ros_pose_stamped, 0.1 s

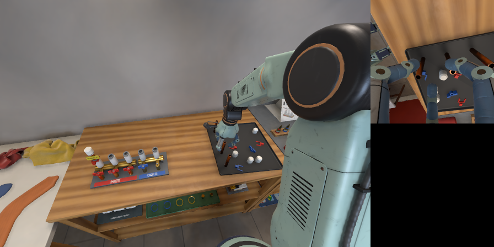R 424 -56 1006, -2 0 -100, 69 -72 -2, 48, tips 0 -32 146, 28 16 147, -28 16 146. Base. Head -11 45. Camera 50 195 1561, 69 -13 -71, -18 -98 0
pose: {position: {x: 0.4244, y: -0.0563, z: 1.0064}, orientation: {x: -0.928, y: -0.373, z: 0.008, w: 0.006}}
gripper: {position: 0.0480}
thumb: {thumb_x: 0.0000, thumb_y: -0.0317, thumb_z: 0.1464}
index: {index_x: 0.0278, index_y: 0.0162, index_z: 0.1469}
middle: {middle_x: -0.0279, middle_y: 0.0161, middle_z: 0.1464}
base: {forward: 0.0000, left: 0.0000, turn_left: 0.000}
head: {pan: -0.184, tilt: 0.787}

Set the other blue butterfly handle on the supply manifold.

pose: {position: {x: 0.4304, y: -0.1114, z: 1.0054}, orientation: {x: -0.946, y: -0.324, z: 0.010, w: 0.003}}
thumb: {thumb_x: 0.0000, thumb_y: -0.0318, thumb_z: 0.1464}
index: {index_x: 0.0275, index_y: 0.0165, index_z: 0.1468}
middle: {middle_x: -0.0282, middle_y: 0.0158, middle_z: 0.1463}
base: {forward: 0.0001, left: 0.0001, turn_left: 0.000}
